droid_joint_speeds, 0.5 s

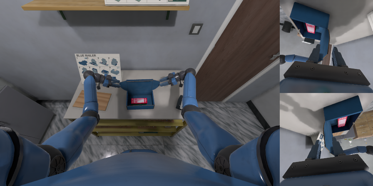R joints 15 38 59 55 -100 -89, 657 -180 986, 10 81 -58, -99 12 -1, 39. L joints 15 33 68 55 -99 -83, 644 178 986, 16 -79 -59, 98 19 1, 41. Torso joints 713. Base. Head 0 55. Camera 102 0 1628, 57 0 -82, 0 -100 0

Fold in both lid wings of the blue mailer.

[-0.12, 0.00, -0.15, -0.02, 0.17, -0.04, 0.58, -0.12, -0.01, -0.13, -0.02, 0.18, -0.05, 0.56, 0.000, 0.000, 0.000, 0.000, 0.00, 0.00]
